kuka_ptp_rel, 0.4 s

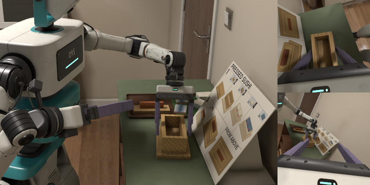R joints -3 37 47 131 -62 83 -55, 356 -250 1151, 50 86 -14, 82 -41 40, 128. L joints 63 50 -65 107 -95 75 -26, 466 138 895, 9 -41 -91, -98 -22 0, 102. Torso joints 359. Base. Camera 655 -1166 1605, -22 89 -39, 97 25 3

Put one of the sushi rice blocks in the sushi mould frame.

L: PTP_REL {A1 3.95, A2 1.58, A3 2.71, A4 2.24, A5 3.13, A6 4.20, A7 4.39}
